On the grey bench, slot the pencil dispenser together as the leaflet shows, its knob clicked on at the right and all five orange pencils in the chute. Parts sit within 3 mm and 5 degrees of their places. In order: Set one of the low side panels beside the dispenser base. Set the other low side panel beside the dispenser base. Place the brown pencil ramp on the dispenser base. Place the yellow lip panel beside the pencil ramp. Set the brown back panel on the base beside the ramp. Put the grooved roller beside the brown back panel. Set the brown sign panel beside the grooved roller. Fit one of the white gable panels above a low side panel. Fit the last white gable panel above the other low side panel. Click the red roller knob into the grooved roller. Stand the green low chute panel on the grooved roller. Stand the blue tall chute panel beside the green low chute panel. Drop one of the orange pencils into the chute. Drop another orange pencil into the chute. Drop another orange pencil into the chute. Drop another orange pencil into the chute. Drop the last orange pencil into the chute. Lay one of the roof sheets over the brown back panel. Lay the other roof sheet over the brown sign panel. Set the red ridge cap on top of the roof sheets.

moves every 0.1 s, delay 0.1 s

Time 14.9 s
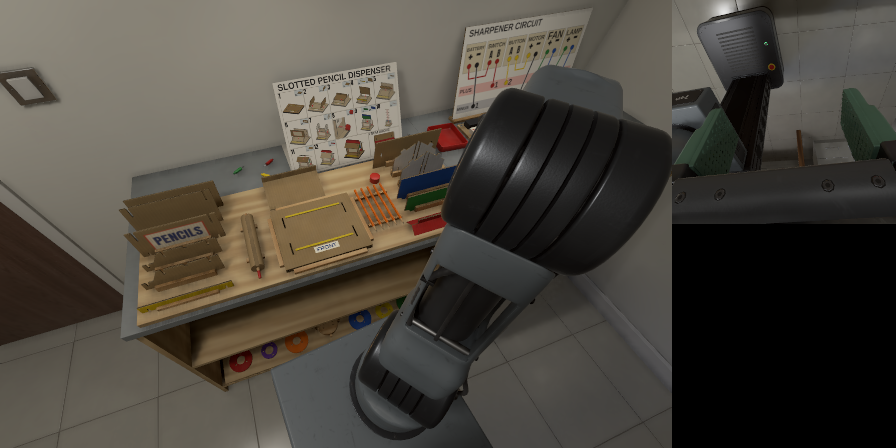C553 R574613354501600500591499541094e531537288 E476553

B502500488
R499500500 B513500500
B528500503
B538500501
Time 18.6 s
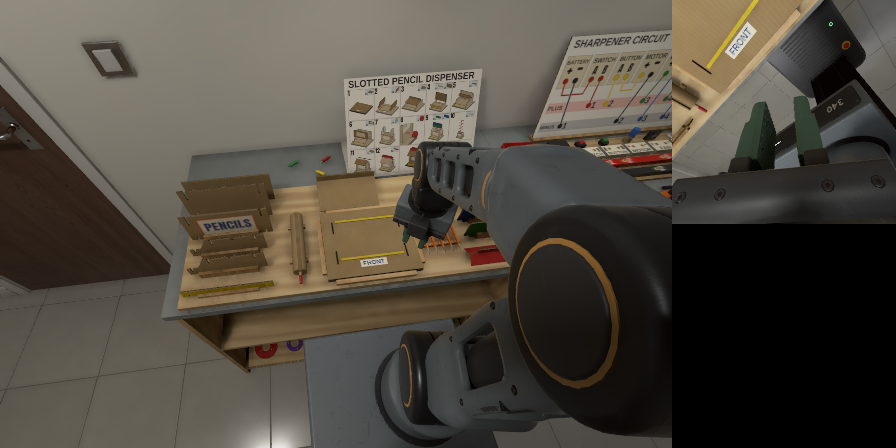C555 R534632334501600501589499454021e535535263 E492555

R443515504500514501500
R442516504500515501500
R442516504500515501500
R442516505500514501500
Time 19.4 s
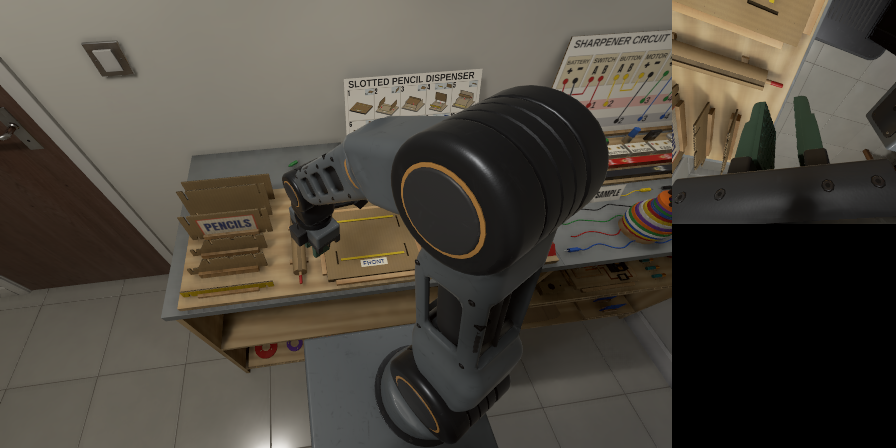C555 R484645337501600500560499420021e523538286 E492555

R442516505501514501500
R442516504500514501500
R442516504500515501500
R443516505500515501500
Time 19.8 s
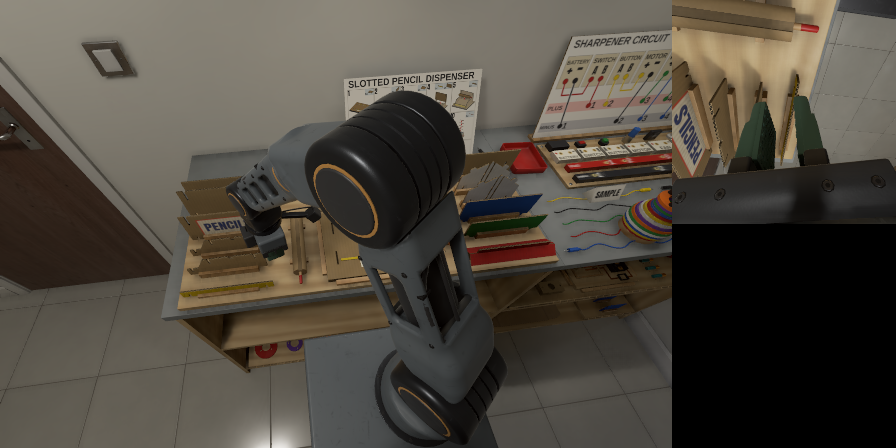C555 R459652339501600500541500409021e507545295 E492555

R443516505500514501500
R447515504500513501500
R453514503500512501500
R466510503500509501500
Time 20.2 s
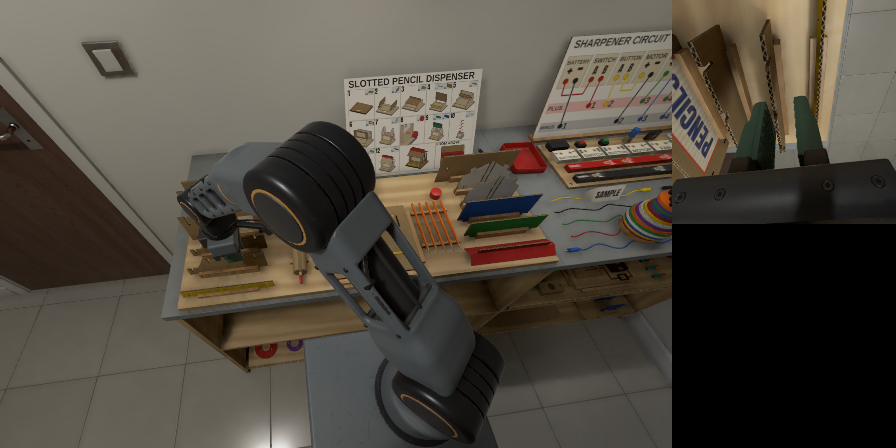C555 R436658340500600500522500402021e492556301 E492555

R478506502500506501500
R489503501
hold
R500500501
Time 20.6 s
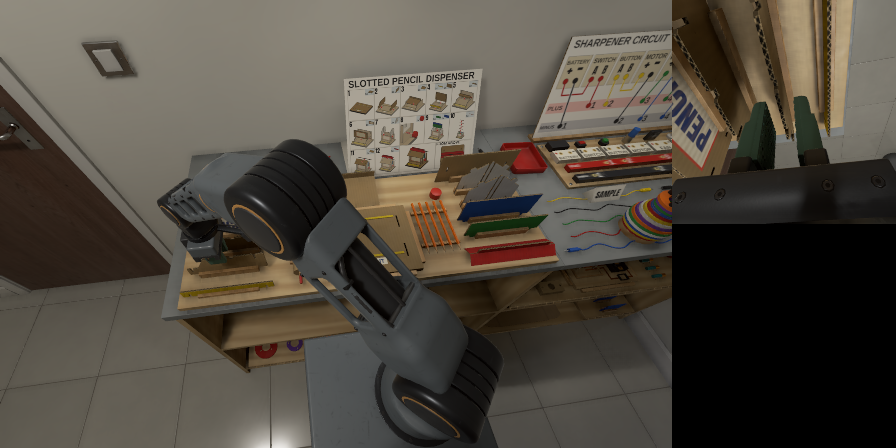C555 R428661340500600500514500401021e485563302 E492555

hold
hold
hold
R501505501
R502511502501500500500
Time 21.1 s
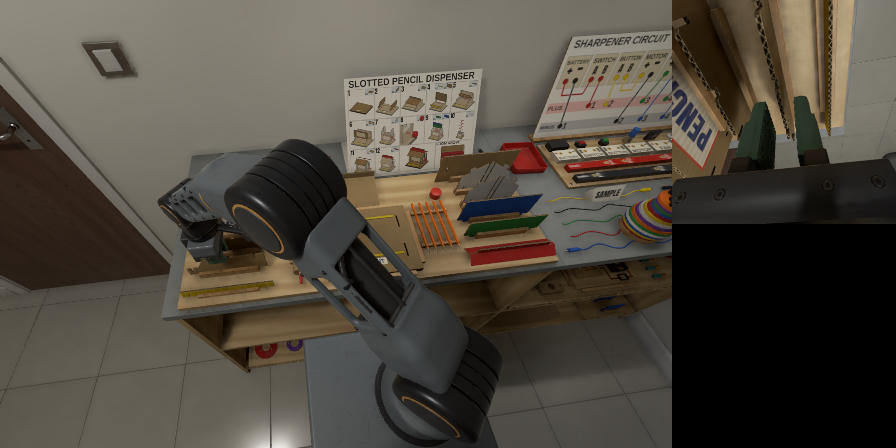C555 R428661341499600500514500401021e485563302 E492555

R502517502
R502521502501500500480
R501518502
R501513501
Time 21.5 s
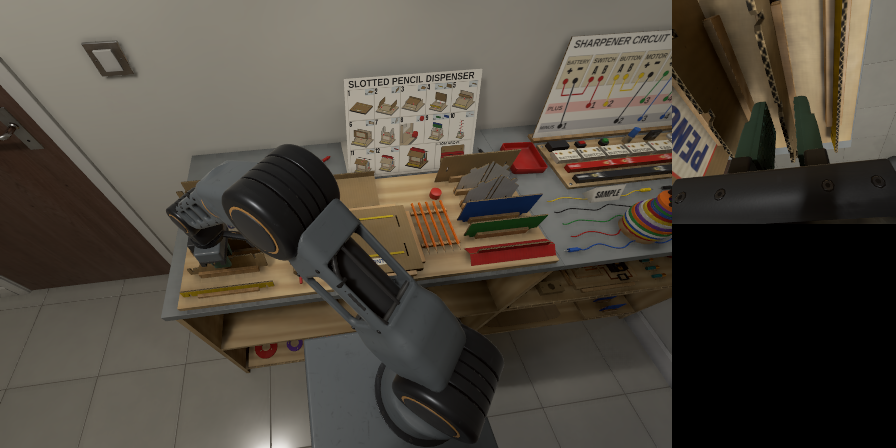C555 R428669342500600501515501401021e483566304 E492555

R500505500
hold
R500500500
hold
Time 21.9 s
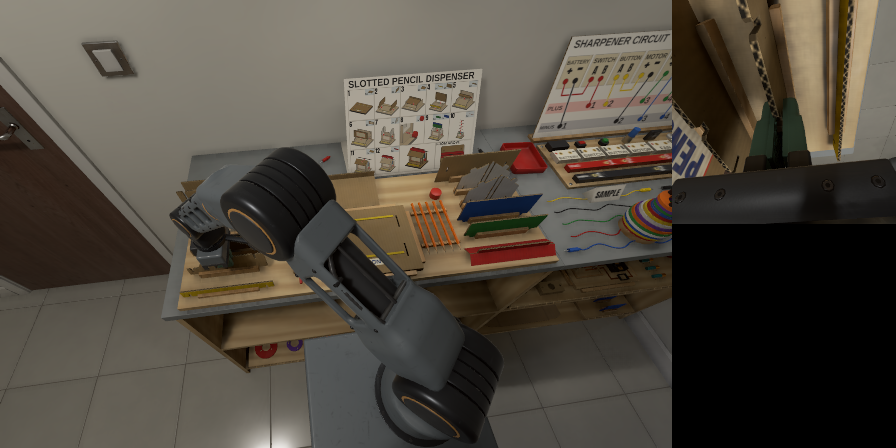C555 R428671342500600501515502401004e482568305 E492555

hold
R500500501500500500500
hold
hold
R500496501
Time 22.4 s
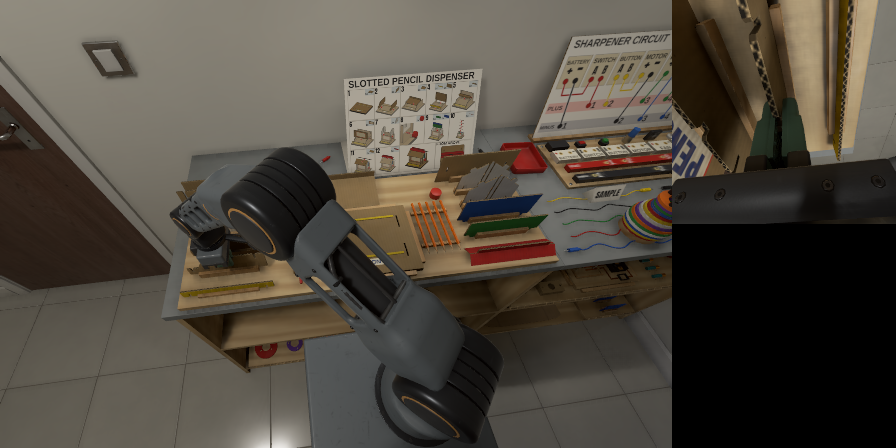C555 R428671342500600501514501401003e482568305 E492555

R500490501
R500479501
R502469501500499500500
R510466503501496500500
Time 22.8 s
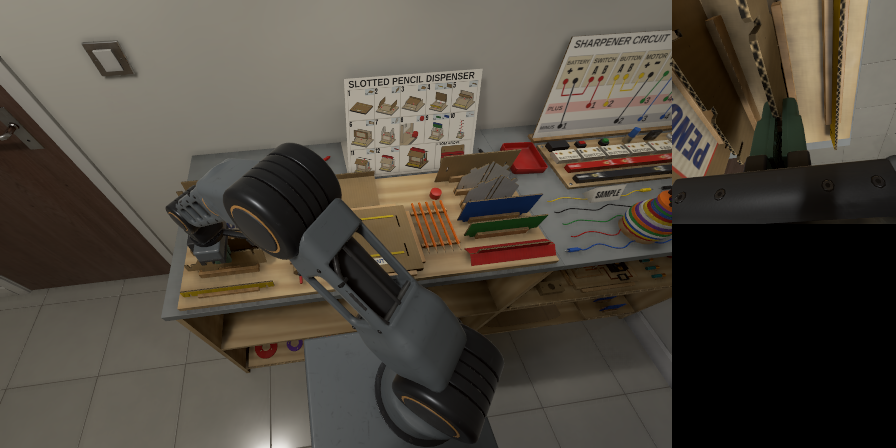C555 R429665342500600501515501401003e484566304 E492555

R521469505501492500500
R536479508501487501500
R548488511501482501500
R555495512501479501500
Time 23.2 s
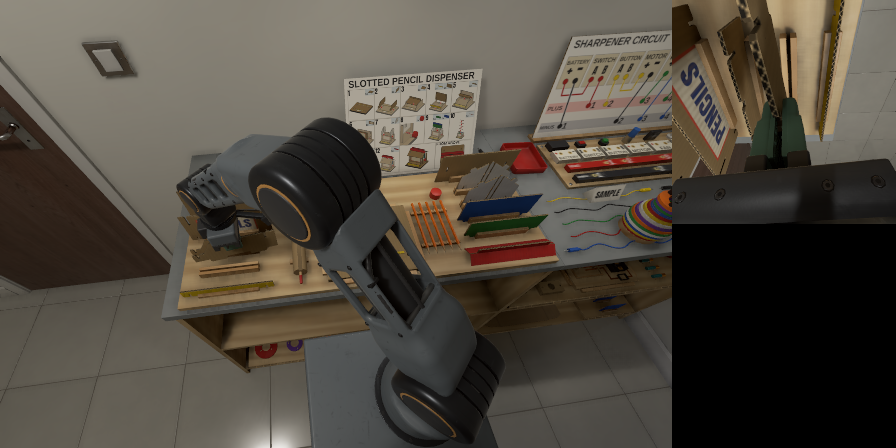C555 R440653345498600502530503405003e493556301 E492555

R559498513501477502500
R561499513502477502500
R560500513502477501500
R560500513502477501500
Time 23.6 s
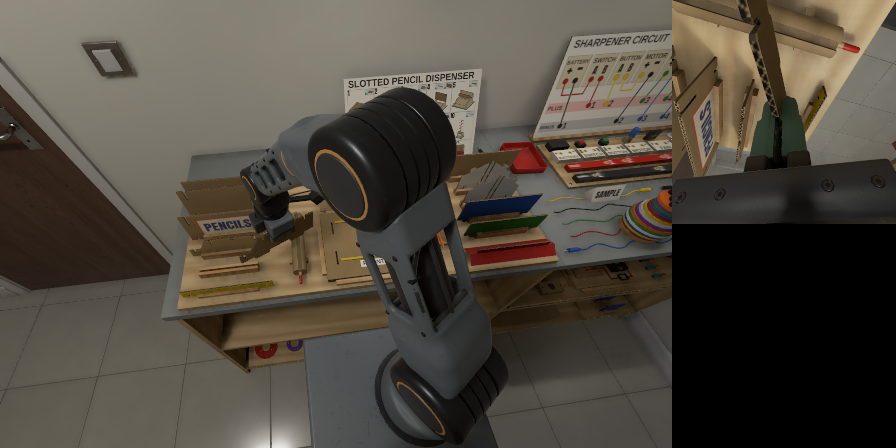C555 R466653350494600503560506420003e507547301 E492555

R560500514501477501500
R561500514501477501500
R560500513502477501500
R560502513502477501500
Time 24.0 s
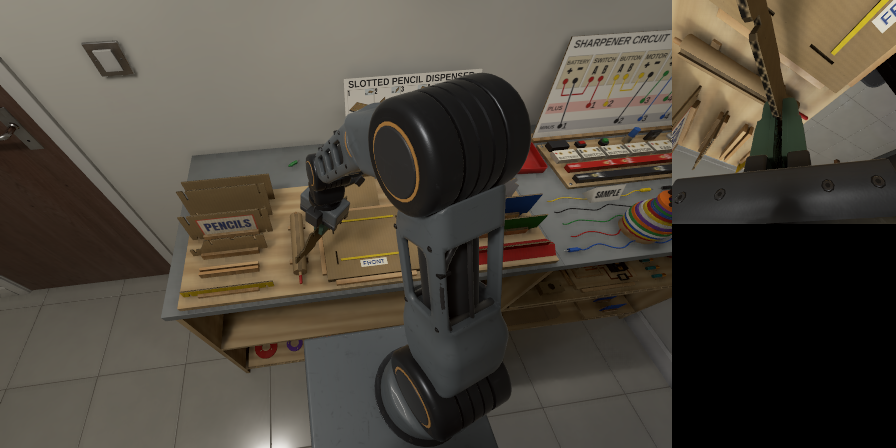C555 R492653356491600503584509446003e519544301 E492555

R560505514502477501500
R559510514501477501500
R559513513501477501500
R558516513502477501500
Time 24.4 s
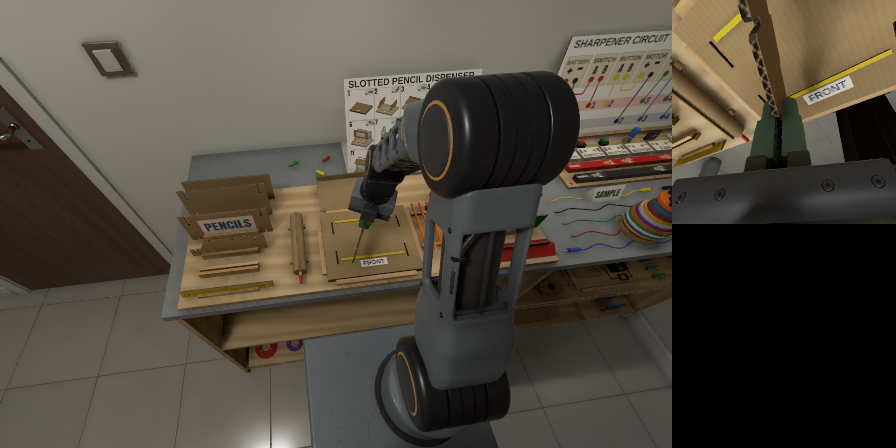C555 R518656362487599501597513478003e530544304 E492555

R555518513502478501500
R547518511501481501500
R536516508501486501500
R523512505501491500500
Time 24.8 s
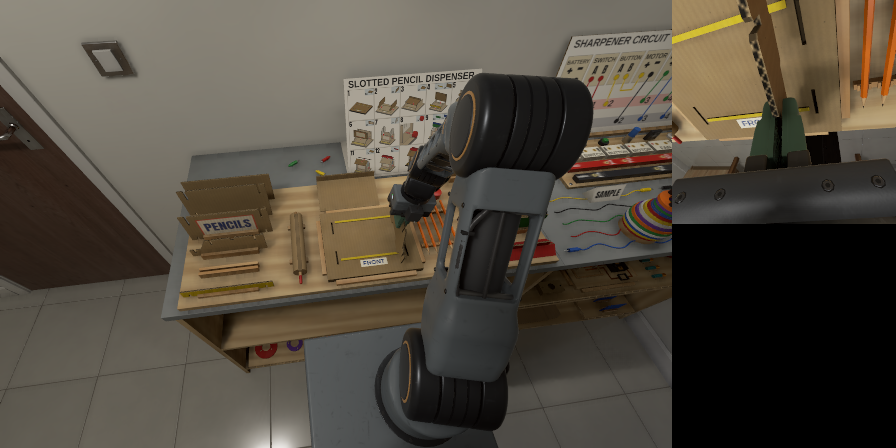C555 R540663367485599499598515508003e540549312 E492555

R511509503
R503505502500499499500
R500501501500499500500
hold
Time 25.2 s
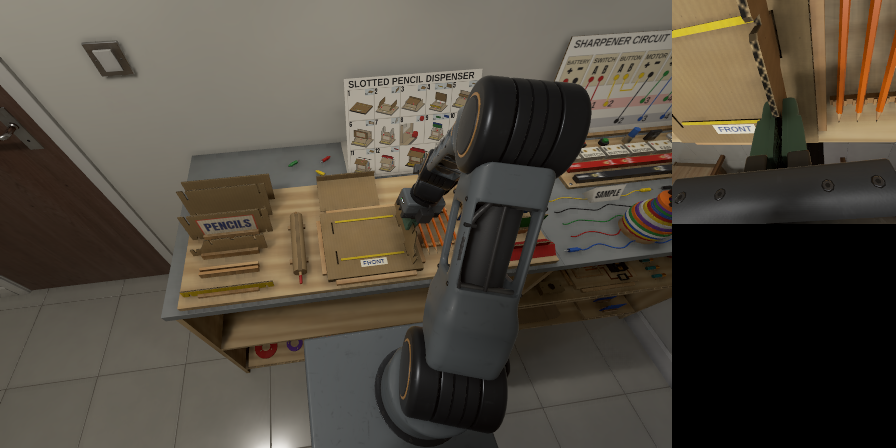C555 R545666368485599499598515514003e543552316 E492555

R500500500
hold
R500501500
R500502500
R500503500
R500503500
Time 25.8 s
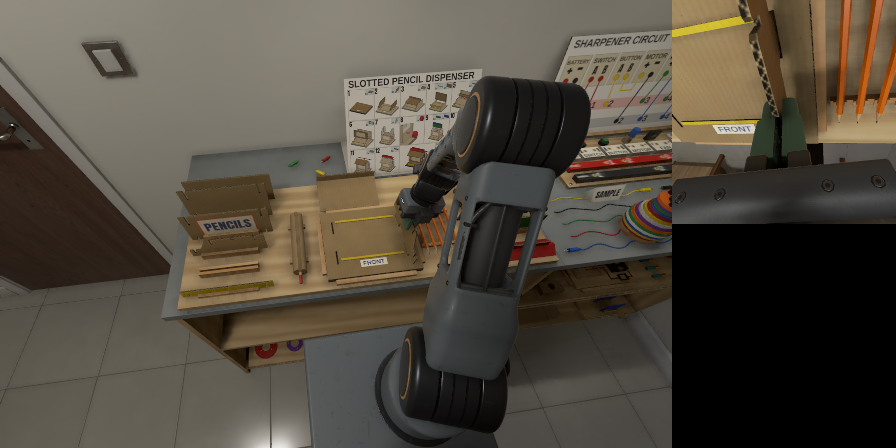C555 R544666368485599499598515515003e543552316 E492555

R500503500
R501502500
hold
R501501500500500499500
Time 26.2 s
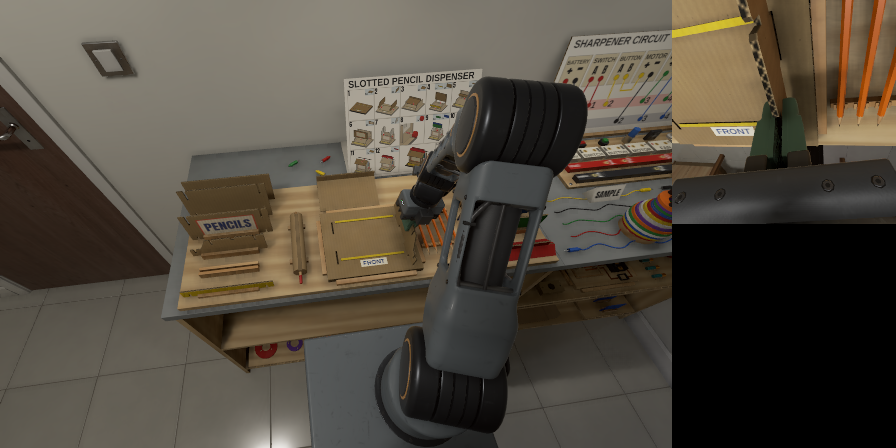C555 R545667368485599498598515515003e543552317 E492555

R500501500501499496500
R498501500501499495500
R497500500501500494500
R497501500501500494500
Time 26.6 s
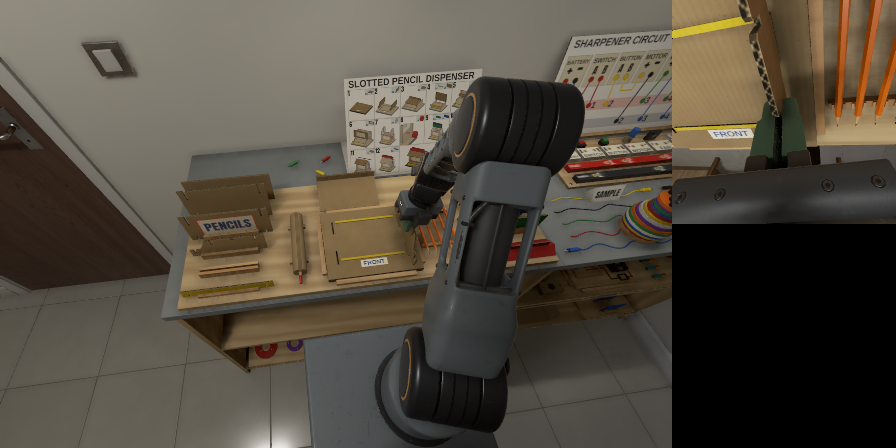C555 R545668368489599499598511515003e542552317 E492555

R497501500501500494500
R497501500500500495500
R498502500500500496500
R499504499
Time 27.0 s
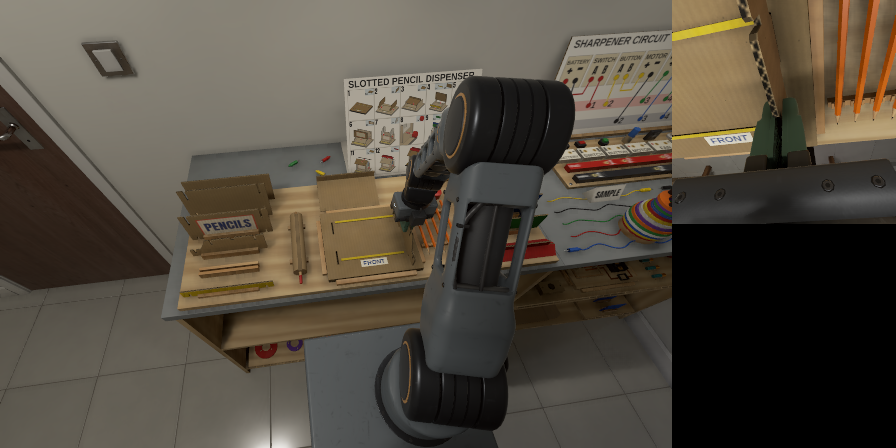C555 R543668368498600501599502515003e539552317 E492555

R499505499
R499504500
hold
R500501500
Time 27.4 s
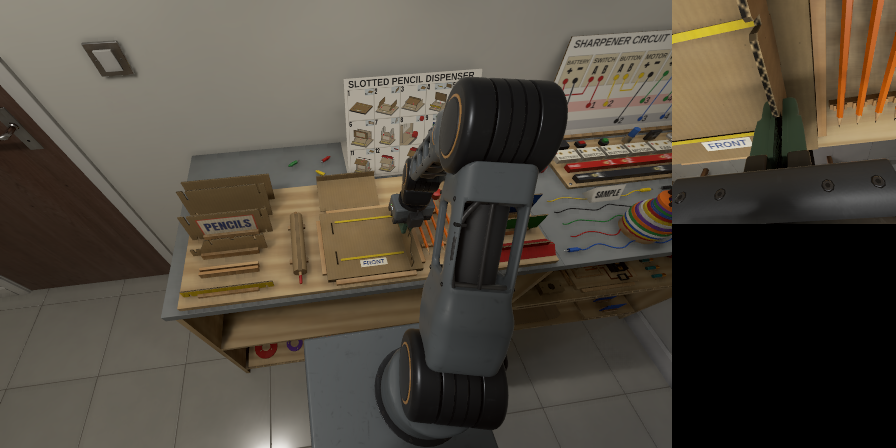C555 R543670368500600501599500515003e539553318 E492555

hold
hold
R500500500500500500511
hold
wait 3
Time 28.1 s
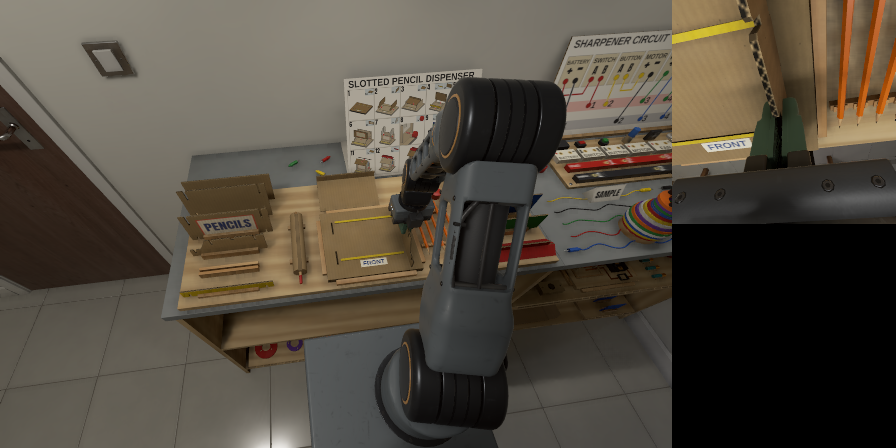C555 R543670368500600500599500515004e539553318 E492555

hold
R500499500
R500496500
R500491500
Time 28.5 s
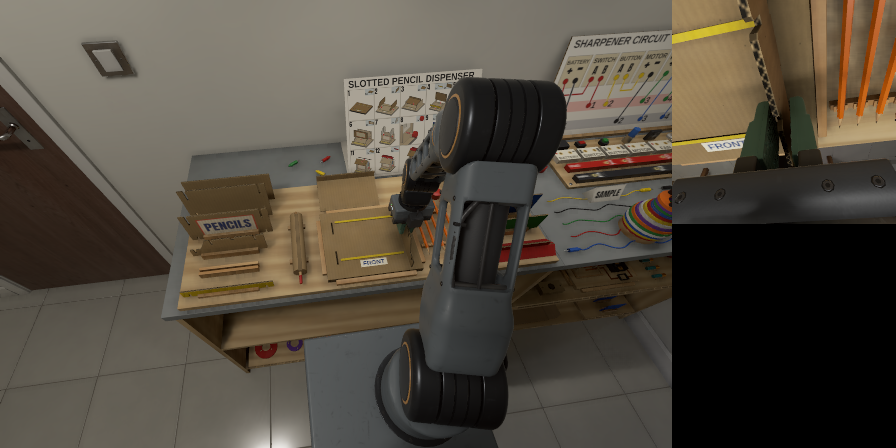C555 R543670368500600500599500515014e539553318 E492555

R500482500500501500500
R498474500500504500506
R491471499500508500500
R481474498500512500500
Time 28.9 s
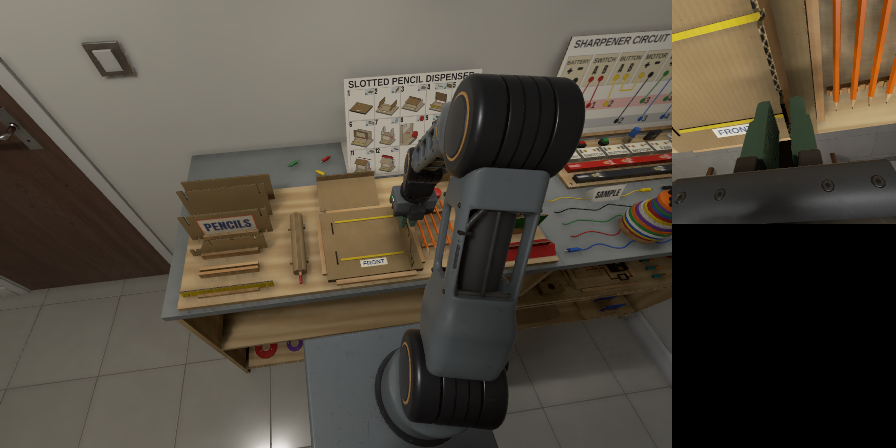C555 R542661368500600501599500511014e538549313 E492555

R467481497500516500500
R455490496500519500500
R447496495500521500500
R444499494499521500500
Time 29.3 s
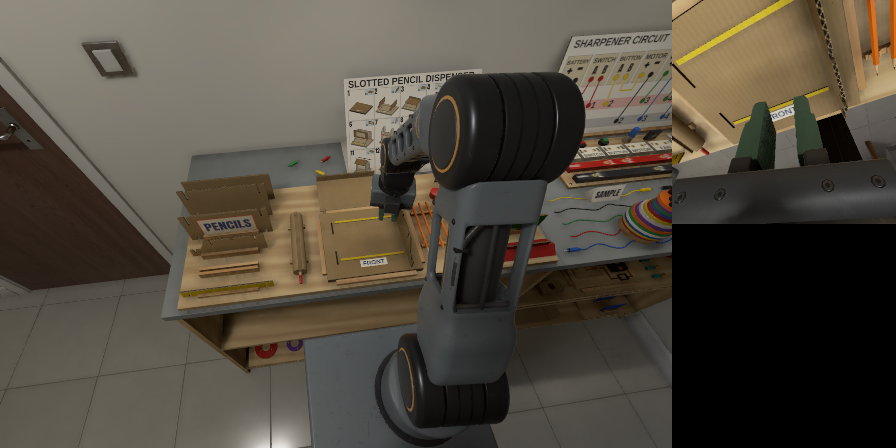C555 R526654366501600501599500485020e533545307 E492555

R444500494499521501500
R442501494500521501500
R442501494500521500500
R442501494500521500500
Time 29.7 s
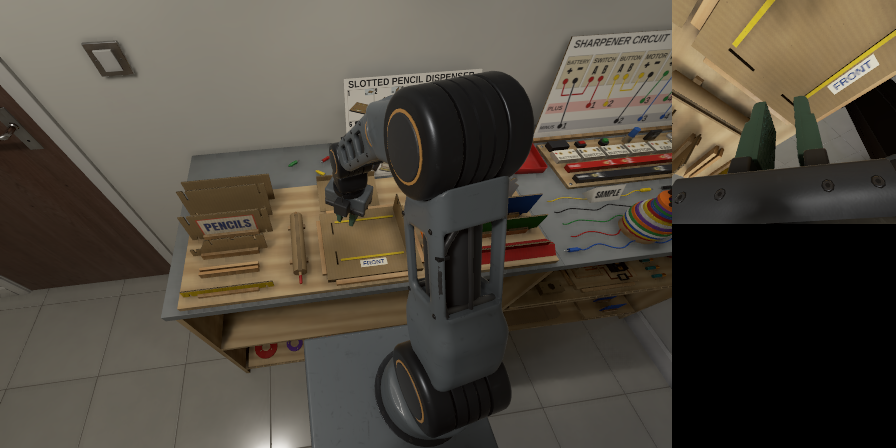C555 R501654363501600501589500455020e523546306 E492555

R443500495500521501500
R442501495500521501500
R442501495500521501500
R442502495500521501500
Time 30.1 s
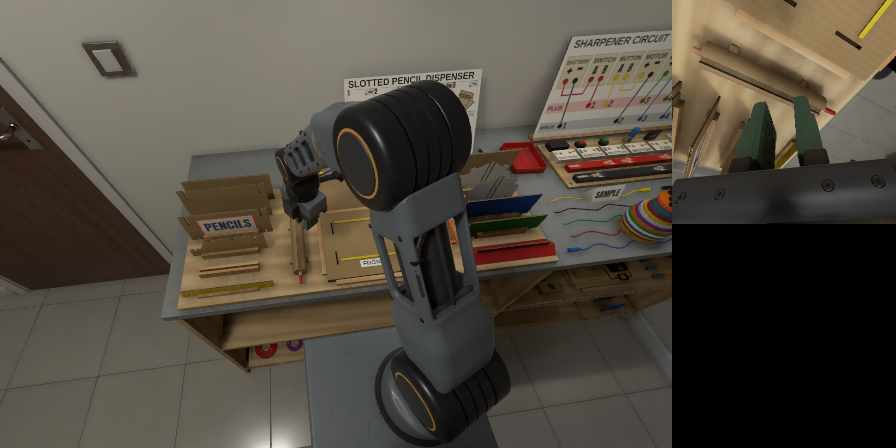C555 R476654361501600501571500429020e512549307 E492555

R442504494500521500500
R442507494500521500500
R442509495500521501500
R444510496500520501500
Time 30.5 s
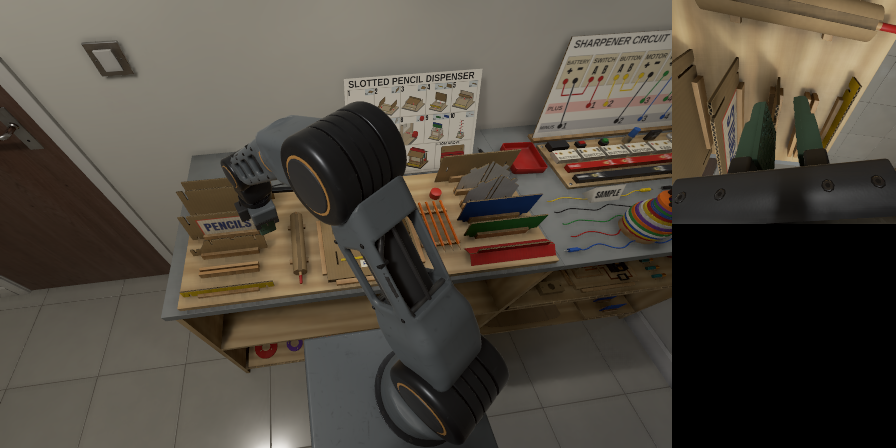C555 R451656358501600500545500411020e499556308 E492555

R448510495500519501500
R454510495500517501500
R466507497500513501500
R479504499500508500500
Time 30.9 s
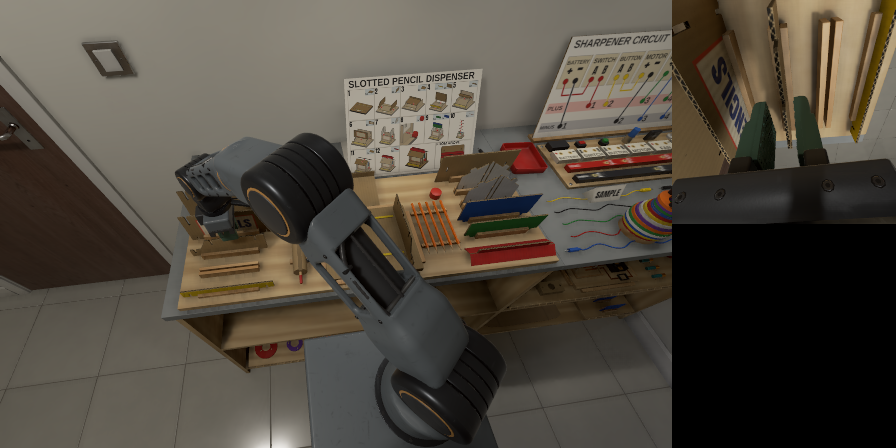C555 R430659355500600500520500402020e487566309 E492555

R491502500
hold
hold
hold
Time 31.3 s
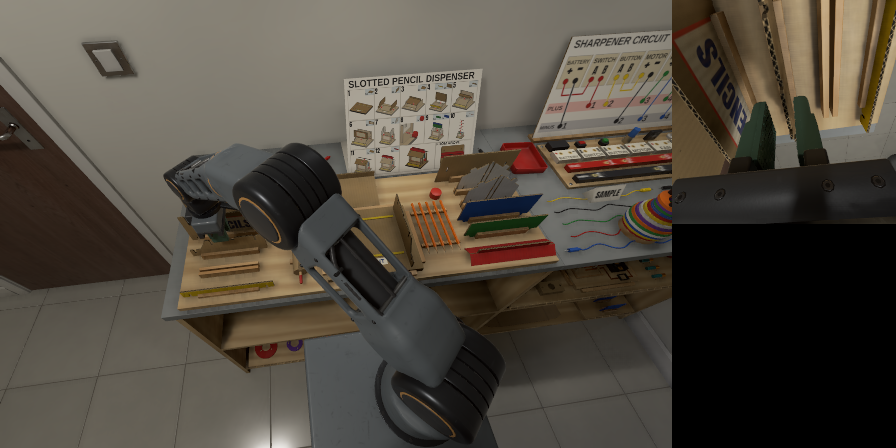C555 R426660355501600500515500401020e484570309 E492555

hold
R500505500
R500511500
R500518500
R501521500501500501480
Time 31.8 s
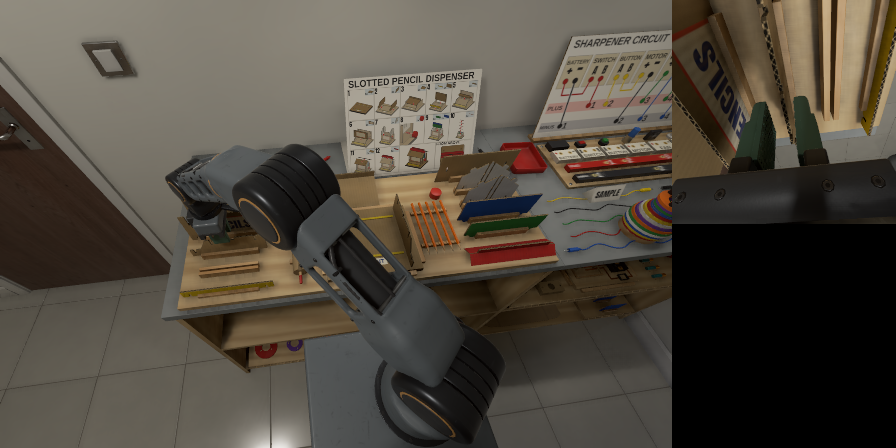C555 R426663355501600500515500401020e483571310 E492555

R501519500
R500512500500500500500
R500505500
hold
